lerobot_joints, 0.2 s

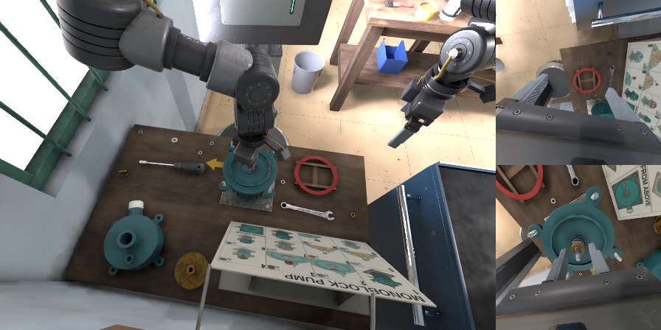R joints 104 2 -112 101 -67 10 -58, 468 -23 176, 0 0 -100, 92 -40 0, 39. L joints 128 50 -120 127 -76 19 43, 425 337 295, 0 0 -100, 87 -50 0, 110. Torso joints 782. Base. Camera 770 -37 758, -45 1 -89, -1 100 1
{"right_j1.pos": 103.6, "right_j2.pos": 1.7, "right_j3.pos": -111.6, "right_j4.pos": 100.8, "right_j5.pos": -66.9, "right_j6.pos": 9.5, "right_j7.pos": -58.0, "right_grip.pos": 35, "left_j1.pos": 128.2, "left_j2.pos": 49.7, "left_j3.pos": -120.2, "left_j4.pos": 126.7, "left_j5.pos": -75.9, "left_j6.pos": 19.2, "left_j7.pos": 43.0, "left_grip.pos": 100, "t1.pos": 782.5, "forward.pos": 0.0, "left.pos": 0.0, "turn_left.pos": 0.0}

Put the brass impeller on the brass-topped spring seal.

{"right_j1.pos": 107.1, "right_j2.pos": 2.9, "right_j3.pos": -109.5, "right_j4.pos": 101.3, "right_j5.pos": -68.6, "right_j6.pos": 12.7, "right_j7.pos": -57.4, "right_grip.pos": 35, "left_j1.pos": 128.2, "left_j2.pos": 49.7, "left_j3.pos": -120.2, "left_j4.pos": 126.7, "left_j5.pos": -75.8, "left_j6.pos": 19.2, "left_j7.pos": 43.0, "left_grip.pos": 100, "t1.pos": 782.4, "forward.pos": 0.0, "left.pos": 0.0, "turn_left.pos": 0.0}
